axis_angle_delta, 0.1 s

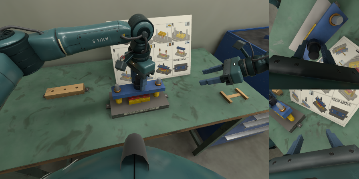R 503 -297 963, 37 66 -65, 87 -50 0, 70. L 459 -15 967, 0 0 -100, 80 59 0, 46. Base. Head 0 47. Camera 109 0 1307, 68 0 -73, 0 -100 0

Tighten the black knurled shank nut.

right position: 0.0 0.0 0.0
left position: 0.0 0.0 0.0; rotation: 0.00 0.00 1.00 5.8
base: 0.0 0.0 0.0
head: 0.0 -0.1
